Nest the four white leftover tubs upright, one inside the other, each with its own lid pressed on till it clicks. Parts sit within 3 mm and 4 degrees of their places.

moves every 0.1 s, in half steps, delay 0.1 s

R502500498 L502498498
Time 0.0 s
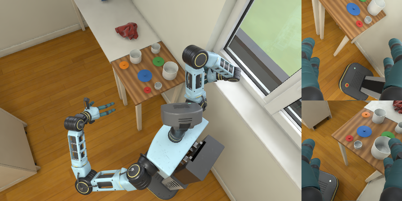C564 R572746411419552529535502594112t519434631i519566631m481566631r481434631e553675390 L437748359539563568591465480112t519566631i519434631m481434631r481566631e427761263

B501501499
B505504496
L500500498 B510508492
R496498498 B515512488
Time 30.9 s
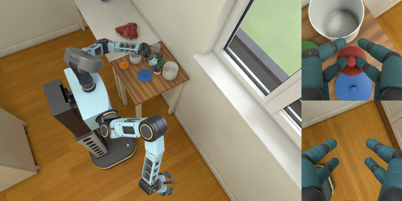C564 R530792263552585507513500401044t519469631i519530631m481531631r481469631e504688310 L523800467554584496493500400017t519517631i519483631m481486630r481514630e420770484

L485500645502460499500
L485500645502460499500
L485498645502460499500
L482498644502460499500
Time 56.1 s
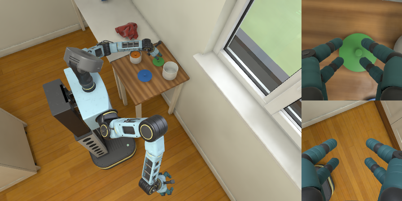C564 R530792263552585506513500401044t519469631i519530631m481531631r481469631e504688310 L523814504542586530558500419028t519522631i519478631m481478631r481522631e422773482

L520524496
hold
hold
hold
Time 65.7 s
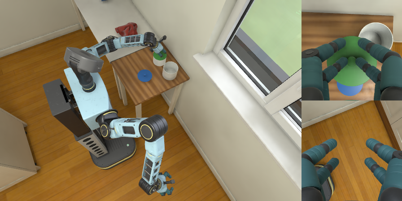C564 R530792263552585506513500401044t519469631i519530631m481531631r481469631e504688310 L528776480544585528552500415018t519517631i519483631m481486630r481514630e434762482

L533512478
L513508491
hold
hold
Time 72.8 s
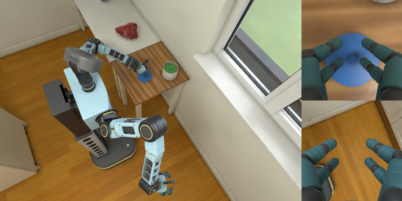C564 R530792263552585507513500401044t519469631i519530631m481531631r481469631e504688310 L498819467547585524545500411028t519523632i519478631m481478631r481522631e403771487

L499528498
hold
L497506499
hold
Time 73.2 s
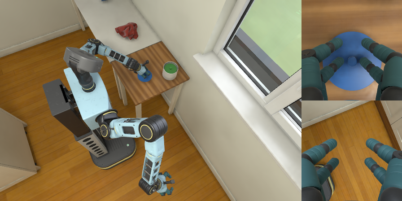C564 R530792263552585507513500401044t519469631i519530631m481531631r481469631e504688310 L499823467547585524545500411028t519523632i519478631m481478631r481522631e403772486

hold
hold
Lt500494499i500505500m500504500r500496500
hold
L500500500t500496500
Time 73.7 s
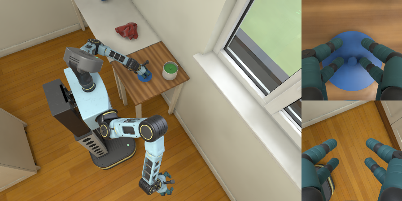C564 R530792263552585507513500401044t519469631i519530631m481531631r481469631e504688310 L499823467547585524545500411026t519521631i519479631m481479631r481521631e403772486

Lt500498499i500503499m500503499r500498499
Lt500494498i500509497m500508497r500492497
Lt500499500i500502500m500501500r500499500
L497500499t500497499i500505498m500505499r500495499
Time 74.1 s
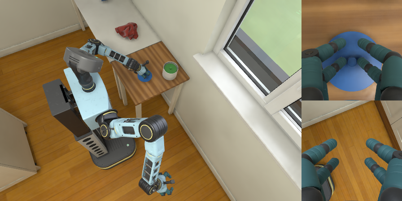C564 R530792263552585507513500401044t519469631i519530631m481531631r481469631e504688310 L499824467547585524545500411015t519516630i519485630m481484630r481517630e403772486

L497504499t500503502i500496502m500498502r500501502
Lt500503501i500496501
Lm500497502r500502502
L498504501t500501500
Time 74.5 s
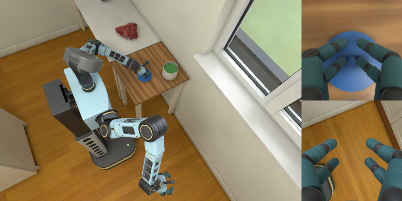C564 R530792263552585507513500401044t519469631i519530631m481531631r481469631e504688310 L499824466547585524545500411015t519516631i519485631m481484631r481516631e403772486

L498504501
hold
hold
Lm500512495r500488495
hold
Lr500489496
Lm500510497
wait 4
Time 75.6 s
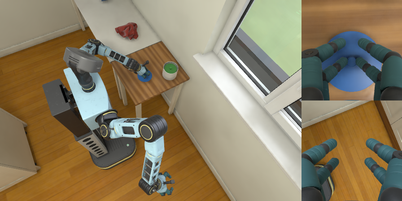C564 R530792263552585507513500401044t519469631i519530631m481531631r481469631e504688310 L499824466547585524545500411018t519517631i519483631m481486630r481515630e403772486

hold
L498492501
L498476501
L503446501
L512420501
L531402504500502500500
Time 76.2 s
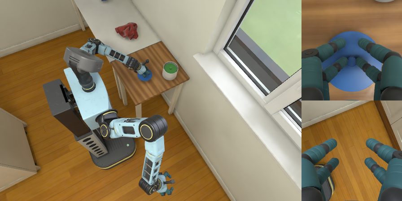C564 R530792263552585507513500401044t519469631i519530631m481531631r481469631e504688310 L499819467547585524545500411018t519517631i519483631m481486631r481515631e404771486

L555396505
L576400507500504500500
L591408508500506500500
L601420510
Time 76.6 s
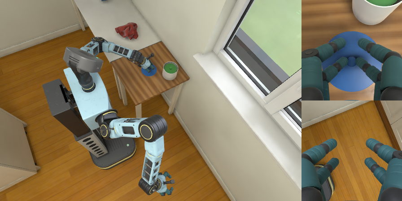C564 R530792263552585507513500401044t519469631i519530631m481531631r481469631e504688310 L509802467548585523544500410018t519517631i519483631m481486631r481515631e412768487

L608434510502506499500
L616456513502506499500
L620478512501508497500
L622502512
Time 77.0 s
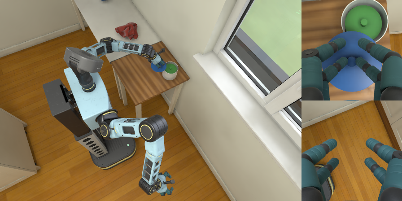C564 R530792263552585507513500401044t519469631i519530631m481531631r481469631e504688310 L527793469547585521540500409018t519517631i519483631m481486631r481515631e429765483

L615520511501506497500
L592532510
L563534507501504497500
L532524505
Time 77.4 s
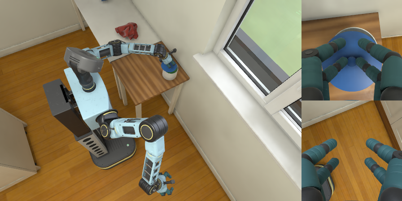C564 R530793263552585507513500401044t519469631i519530631m481531631r481469631e504688310 L546796471548586519537500407018t519517631i519483631m481486631r481515631e444762475

hold
L502506504
hold
L498502501502500499500
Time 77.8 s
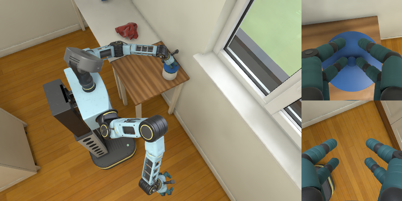C564 R530792263552585507513500401044t519469631i519530631m481531631r481469631e504688310 L549798471549585519537500407018t519517631i519483631m481486631r481515631e447761472

hold
hold
hold
L496502502
L496504502
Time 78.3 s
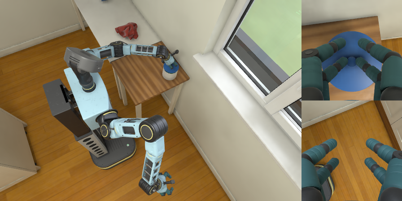C564 R530793263552585507513500401044t519469631i519530631m481531631r481469631e504688310 L549798471549585520537500407018t519517631i519483631m481486631r481515631e447762472

L496508502
L496510502
L497510499
L497510499
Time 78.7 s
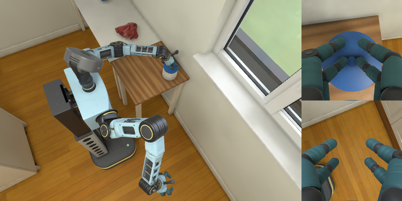C564 R530793263552585507513500401044t519469631i519530631m481531631r481469631e504688310 L549800472549585520537500407018t519517631i519483631m481486631r481515631e447762472

L497512499
L496512502
L496514502
L496518502
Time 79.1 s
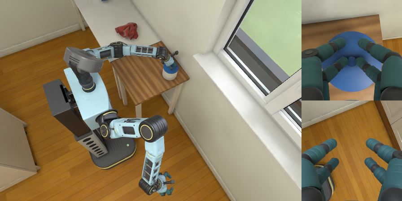C564 R530792263552585507513500401044t519469631i519530631m481531631r481469631e504688310 L549801471549585520537500407018t519517631i519483631m481486631r481515631e447763472

L498522501
L498526501
L498528501
L499500503
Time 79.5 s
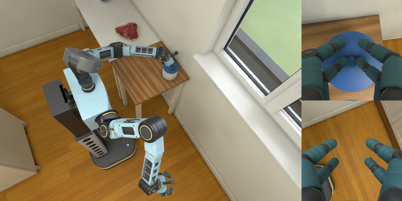C564 R529792263552585507513500401044t519469631i519530631m481531631r481469631e504688310 L549801471550585520537500407018t519517631i519483631m481486630r481514630e447763471

hold
hold
hold
hold
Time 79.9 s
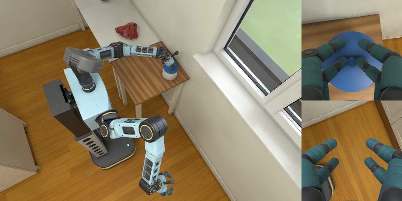C564 R530793263552585507513500401044t519469631i519530631m481531631r481469631e504688310 L549801471549585520537500407018t519517631i519483631m481486630r481514630e447762471

hold
L496500500m500507498r500493498
L496496500m500502499r500498499
L496484502t500501500i500499500m500499500r500501500
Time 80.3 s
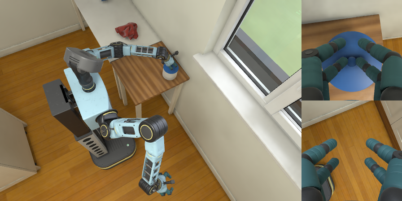C564 R530792263552585507513500401044t519469631i519530631m481531631r481469631e504688310 L549801471549585520537500407018t519517631i519483631m481486631r481515631e447762471

L496466500t500504500i500496500m500497500r500503500
L493434499t500506500i500494500m500493500r500506500
L484408495t500517500i500483500m500481500r500518500
L461398487t500522500i500477500m500475500r500525500
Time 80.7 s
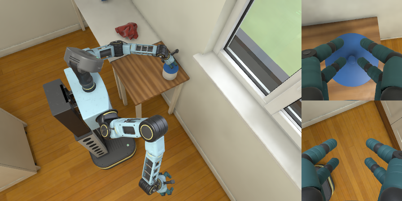C564 R530792263552585507513500401044t519469631i519530631m481531631r481469631e504688310 L549795471549585520537500407027t519522631i519479631m481481631r481519631e447761472

L441406479t500518500
L436432478
L444460480m500494500
L464482488
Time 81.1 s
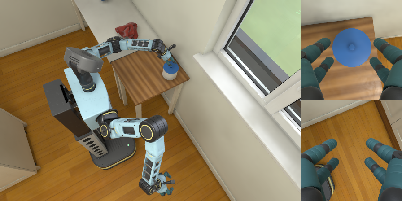C564 R530792263552585507513500401044t519469631i519530631m481531631r481469631e504688310 L541780468550584520537500407068t519542631i519458631m481459631r481541631e444757477

hold
hold
hold
hold
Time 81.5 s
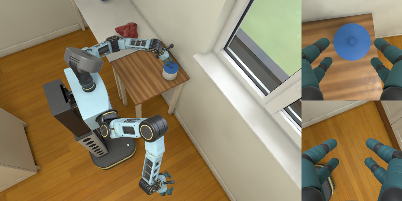C564 R530793263552585507513500401044t519469631i519530631m481531631r481469631e504688310 L538779467549585520537500407069t519543631i519457631m481457631r481542631e441757479

hold
hold
hold
hold
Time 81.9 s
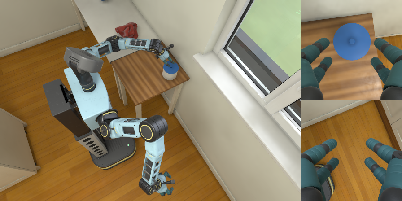C564 R530792263552585507513500401044t519469631i519530631m481531631r481469631e504688310 L538779467549585520537500407069t519543631i519457631m481457631r481542631e442757479

hold
hold
hold
hold
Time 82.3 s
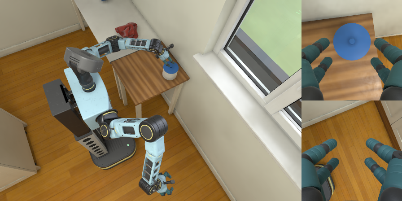C564 R530792263552585507513500401044t519469631i519530631m481531631r481469631e504688310 L538779467549585520537500407069t519543631i519457631m481457631r481542631e442757479

done
